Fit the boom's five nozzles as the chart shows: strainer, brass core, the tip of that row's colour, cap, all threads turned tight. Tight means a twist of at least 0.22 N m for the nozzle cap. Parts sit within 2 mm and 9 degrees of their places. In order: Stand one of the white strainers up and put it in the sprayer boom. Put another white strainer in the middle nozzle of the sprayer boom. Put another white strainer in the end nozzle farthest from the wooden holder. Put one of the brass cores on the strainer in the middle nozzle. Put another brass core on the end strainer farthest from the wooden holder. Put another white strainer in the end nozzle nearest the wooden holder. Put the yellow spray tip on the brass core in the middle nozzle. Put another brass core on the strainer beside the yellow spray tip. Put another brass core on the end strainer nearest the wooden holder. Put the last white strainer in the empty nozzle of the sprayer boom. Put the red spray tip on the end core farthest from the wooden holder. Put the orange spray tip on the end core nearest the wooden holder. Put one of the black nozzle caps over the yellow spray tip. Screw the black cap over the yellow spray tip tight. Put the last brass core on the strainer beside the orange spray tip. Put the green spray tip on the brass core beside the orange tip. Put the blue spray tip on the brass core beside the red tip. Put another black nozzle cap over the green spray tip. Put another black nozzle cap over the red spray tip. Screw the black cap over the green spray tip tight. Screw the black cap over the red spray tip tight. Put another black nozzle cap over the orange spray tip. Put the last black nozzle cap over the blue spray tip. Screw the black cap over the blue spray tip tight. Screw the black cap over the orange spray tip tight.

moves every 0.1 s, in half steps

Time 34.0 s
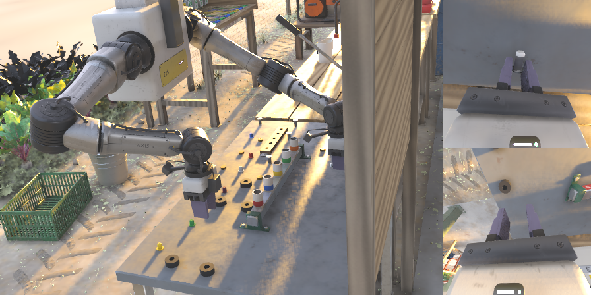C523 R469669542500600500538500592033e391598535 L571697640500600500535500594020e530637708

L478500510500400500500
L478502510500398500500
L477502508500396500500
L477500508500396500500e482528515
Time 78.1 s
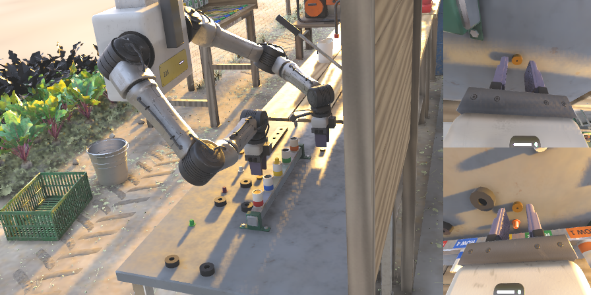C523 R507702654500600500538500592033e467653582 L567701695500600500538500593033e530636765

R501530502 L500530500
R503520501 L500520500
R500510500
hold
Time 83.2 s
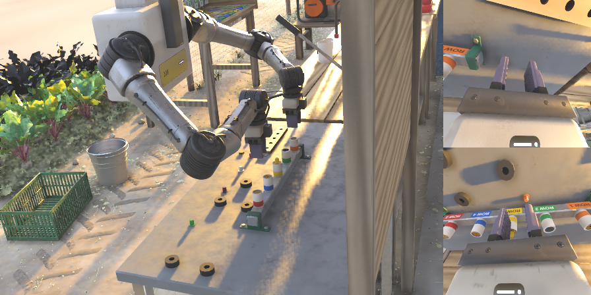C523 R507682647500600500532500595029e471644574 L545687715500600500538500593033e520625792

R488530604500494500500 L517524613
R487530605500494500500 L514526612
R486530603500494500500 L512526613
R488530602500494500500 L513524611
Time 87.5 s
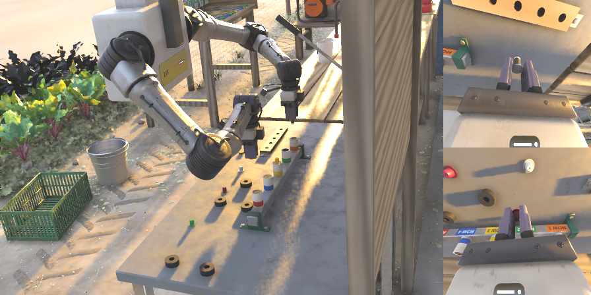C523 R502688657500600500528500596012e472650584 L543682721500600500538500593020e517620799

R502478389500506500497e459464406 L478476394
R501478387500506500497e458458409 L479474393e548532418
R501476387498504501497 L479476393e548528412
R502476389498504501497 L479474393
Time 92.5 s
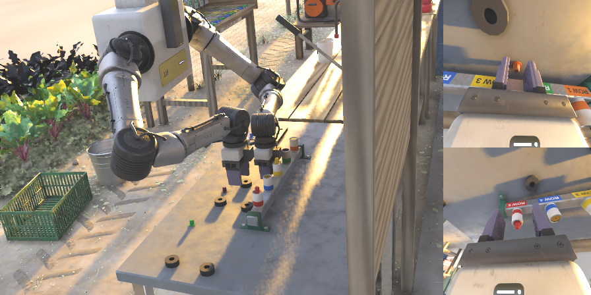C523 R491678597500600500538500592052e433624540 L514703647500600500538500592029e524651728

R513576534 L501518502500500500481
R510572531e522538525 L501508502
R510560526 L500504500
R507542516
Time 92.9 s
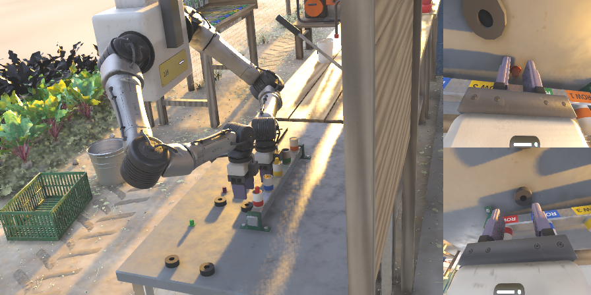C523 R494693603500600500538500592052e437632546 L514706647500600500538500592022e523651728

R503528512
R501514506
L500500500500500500496
hold
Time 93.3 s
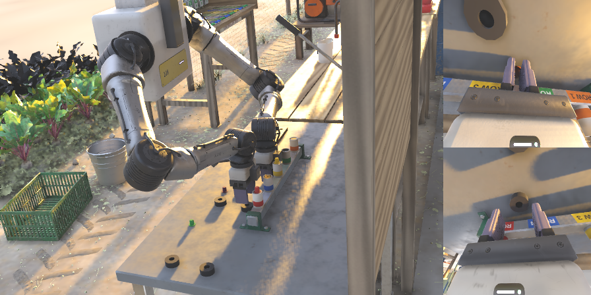C523 R494696604500600500538500592052e438635547 L514706647500600500538500592012e523652728

L500496500
R500500500 L500484500
L500466500
L500444500
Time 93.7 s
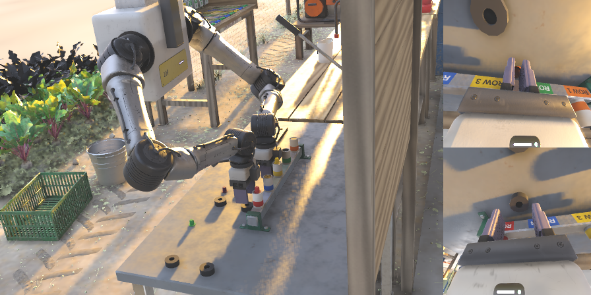C523 R494696604500600500538500592052e438635547 L514701647500600500538500592012e524651728

L503424501e525472502
L512408512e533462509
L521402528e534458522
L539422551e531462548
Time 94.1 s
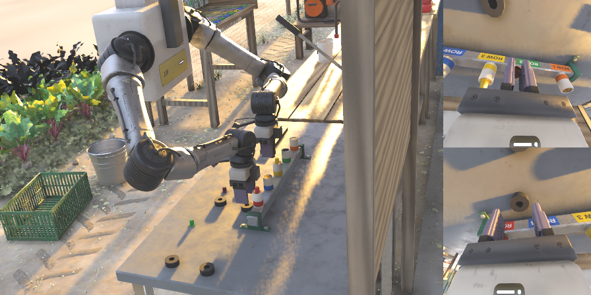C523 R494696604500600500538500592052e438634547 L517682651500600500539500592012e530644730

L553448568e525466570
L564476583e518470588
L566490586
L561500580
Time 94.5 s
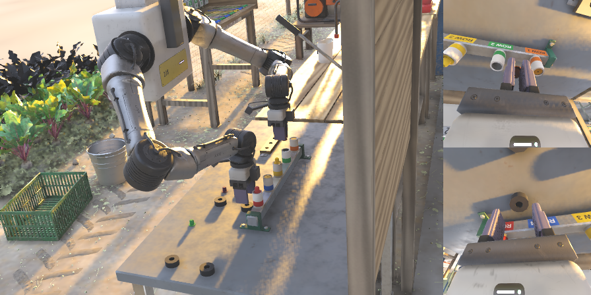C523 R494696605500600500538500592052e438635547 L530677668500600500539500592012e534637747

L552500564
L539502546
L525500530
L511500515
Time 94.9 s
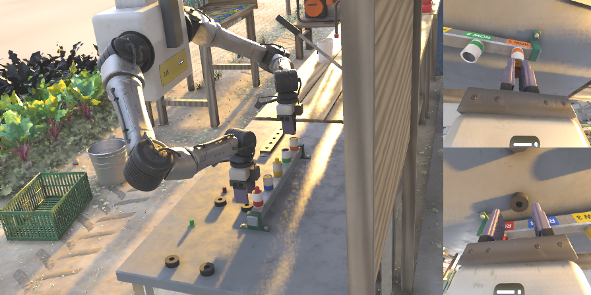C523 R494696604500600500538500592052e438634547 L537677677500600500538500592012e533634758

L504500505
hold
L500500500
R500502500
R500512504 L500506500
R500522509 L500514500
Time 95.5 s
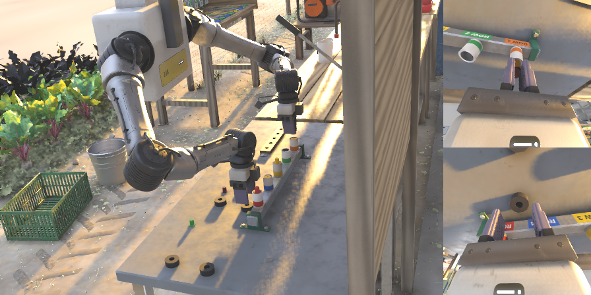C523 R494697605500600500538500592052e438635548 L537678677500600500538500592012e533634758

R502526508 L498516501
R502524504 L498516501
R500526500 L500512500
R499528498 L502510499
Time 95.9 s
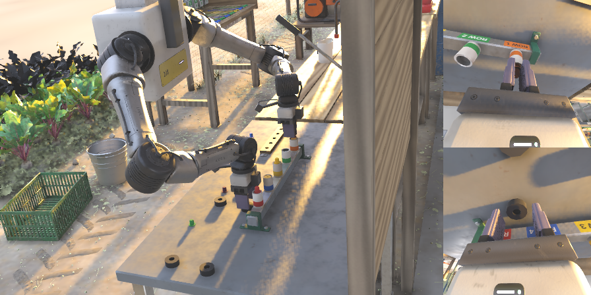C523 R494703606500600500538500593052e438637549 L537681677500600500538500592012e532635758

R500524500 L500506500
R501516502500500500474 L500506500500498500512
L500504500
hold
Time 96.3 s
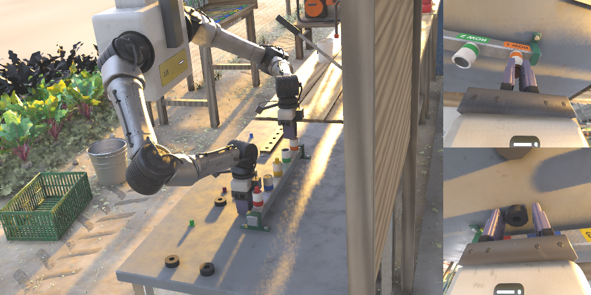C523 R494706606500600500538500592052e438639550 L537682677500600500538500593012e532636758

hold
hold
hold
hold
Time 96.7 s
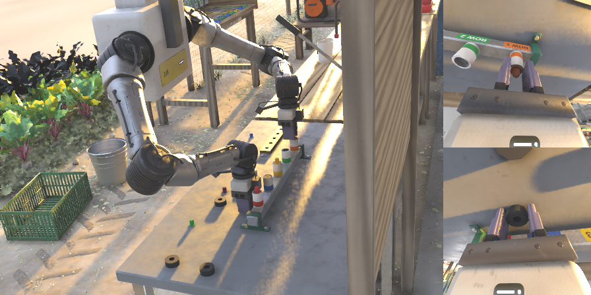C523 R494706606500600500538500593037e438639550 L537682677500600500538500593024e532636758

hold
R499498498 L500496500500500500509
R500484500 L498482501
R500466500 L494466505
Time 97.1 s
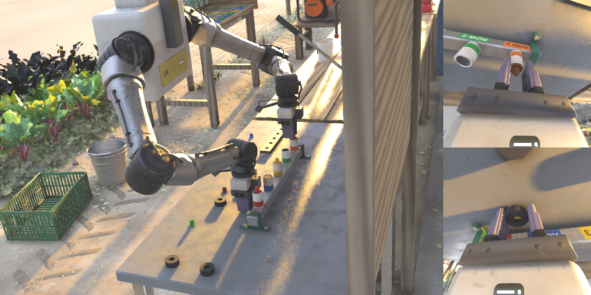C523 R494704606500600500538500593037e438639550 L537680677500600500538500593024e532635758

R503444503500490500500 L472466521
R509424509500476500500 L448482539
R521410521500450500500 L424514555e477506555
R529404531500424500500 L414536562
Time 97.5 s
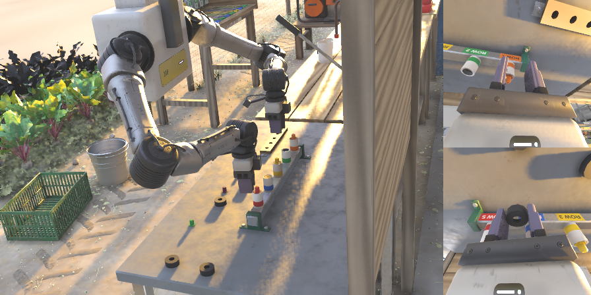C523 R497688608500600500514500599037e442633548 L525679685500600500538500593033e530635765

R539416537500402500500e572456504 L413548564
R541438541500394500500e576460512 L413548564
R544462544500390500500 L413550564
R544478544500388500500 L415548563
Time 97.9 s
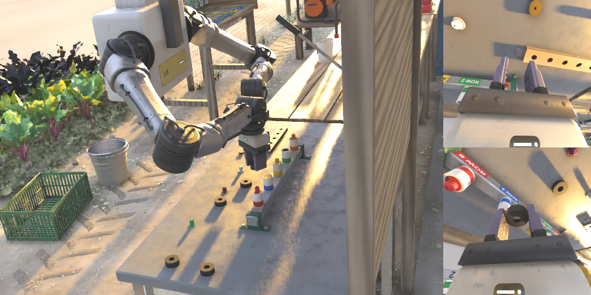C523 R504677616500600500450500587037e456625550 L509688697500600500538500593033e521639778

R544486544500388500500 L422544556
R543488542500388500500 L435536545
R543490542500388500500 L453526532
R543496542500390500500 L471516522
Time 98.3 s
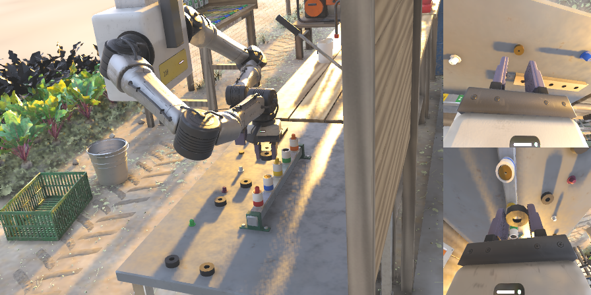C523 R514674626500600500401500514037e469621556 L495696707500600500538500593033e512641786

R539500537500402500500 L487508510
R532504532500418500500e541480527 L495502504
R521506521500440500500
R515504513499460498500
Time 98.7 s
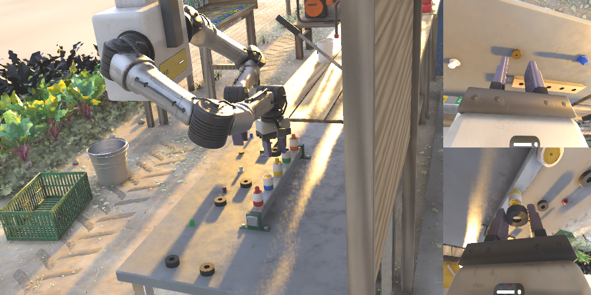C523 R520675631500600500407499462037e478618562 L494696708500600500538500593033e511641788

R508504507502480499500
hold
hold
hold
R498512501
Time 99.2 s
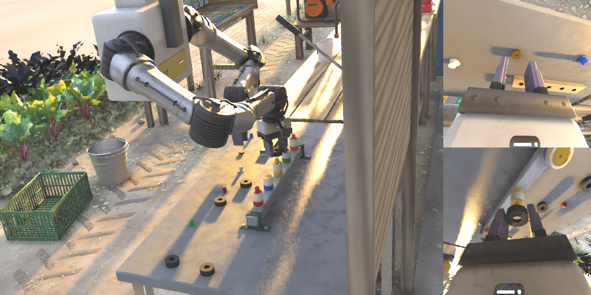C523 R521675632500600500410500457037e479617563 L494696708500600500538500593033e511641788

R499526498498498501500
R499534498498494501500
R500532500500488500500
R500524500502470499500
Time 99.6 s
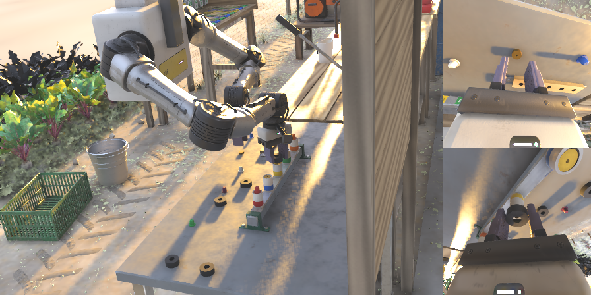C523 R521680632499600500411499455037e479620564 L494696708500600500538500593033e511641788

R500514500500454500500
R500506500499446498500
R500502500499448498500
R500500500500466500500
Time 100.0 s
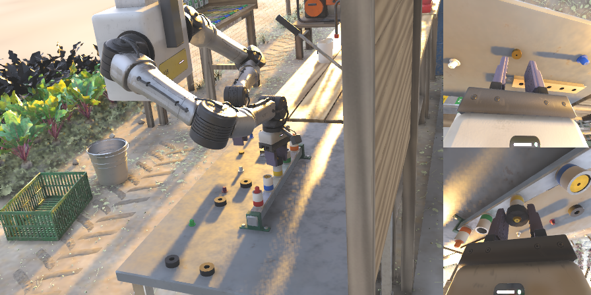C523 R521683632500600500433500426037e480619564 L494696708500600500538500593033e511641788

hold
R500500500500498500500
hold
hold
R500502500
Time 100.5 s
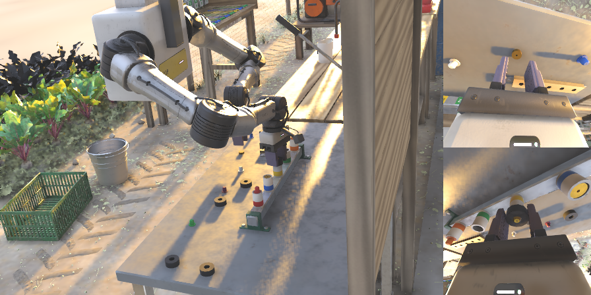C523 R521683632500600500438500422037e480618564 L494696708500600500538500593033e511641788

R500506500500506500500
R500506500500534500500
R499502498500568500500
R499502498500596500500
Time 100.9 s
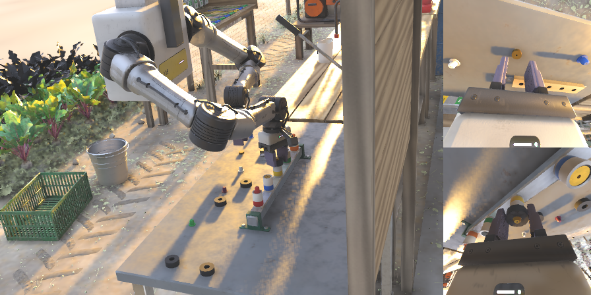C523 R521684632500600500422500438037e479621564 L494696708500600500538500593033e511641788

R499502498500610500500e487526501
R499502498500616500500
R499502498500618500500
R499502498500618500500
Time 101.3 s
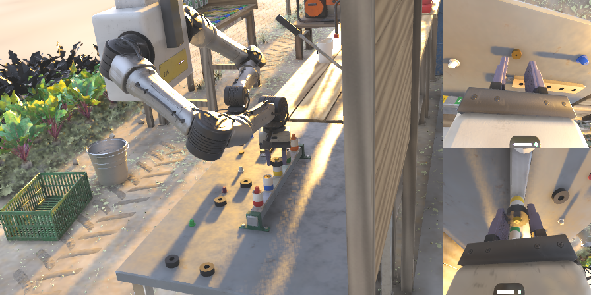C523 R521684632500600500403500524037e476627565 L494696708500600500538500593033e511642788

R499502498500616500500
R499502498500616500500e484532507
R499502498500618500500
R499502498500618500500
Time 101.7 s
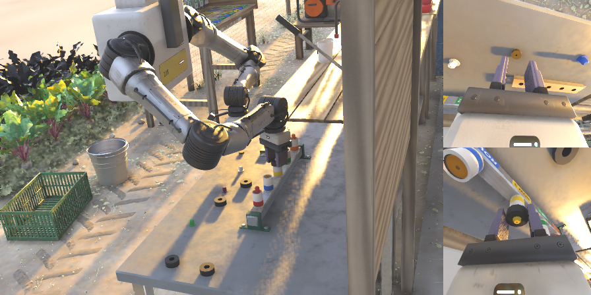C523 R521684632500600500453500588037e473633566 L494696708500600500538500593033e511641788

R499502498500616500500
R499502498500616500500e483532512
R499502498500618500500
R499502498500618500500
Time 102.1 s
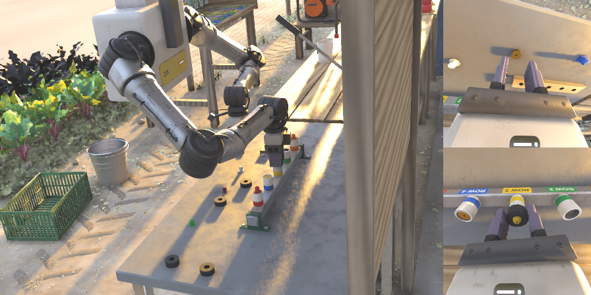C523 R521684632500600500534500594037e469641569 L494696708500600500538500593033e511642788

R499500498500616500500
R499500498500616500500
R499500498500616500500
R499500498500618500500e479536527
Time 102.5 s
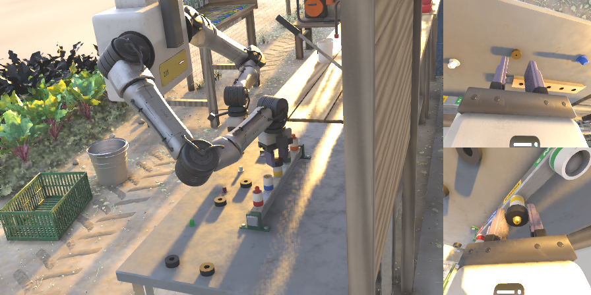C523 R521684632500600500592500539037e464649574 L494696709500600500538500593033e511642788

R499500498500616500500
R499500498500604500500
R499500498500588500514
R499500498500554500500
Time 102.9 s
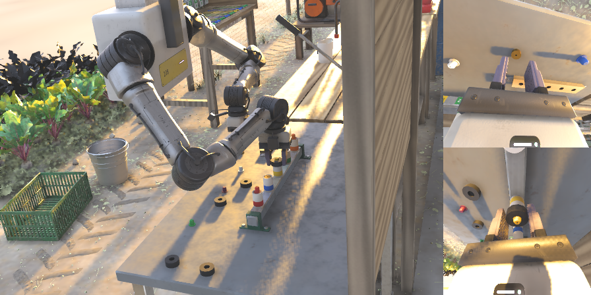C523 R521684632500600500596500471037e460656580 L494696709500600500538500593033e511641788

hold
hold
R500500500500500500500
R501500502
